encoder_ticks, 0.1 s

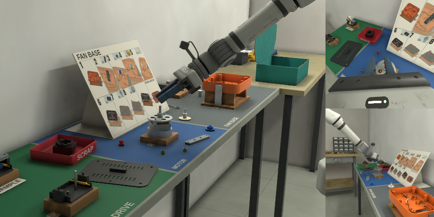R joints -39 23 108 -70 -13 -119, 549 458 140, 47 66 -58, 81 -59 -2, 26. Torso joints 362. Camera -414 1533 498, 64 -72 -26, -74 -67 2
1605,2309,3281,1257,1895,694,26,362

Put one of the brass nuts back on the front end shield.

1543,2305,3265,1324,2021,751,24,362
